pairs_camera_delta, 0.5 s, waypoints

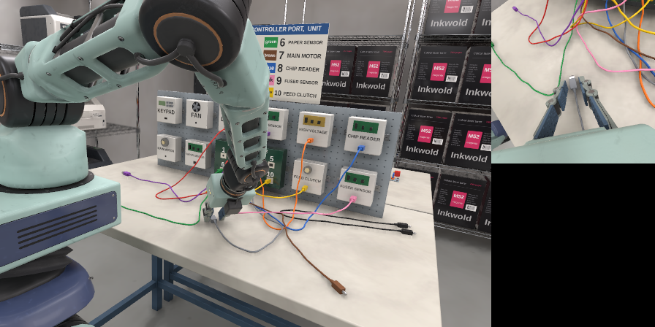R -81 136 838, -31 50 81, 93 -3 37, 29. Base. Camera 369, 7 -97 -24

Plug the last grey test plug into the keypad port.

position x=+0 y=+0 z=+0 rotation rx=+0.0 ry=+0.0 rz=-0.1 grip=-29 | base forward=+0 left=+0 turn_left=+0.0
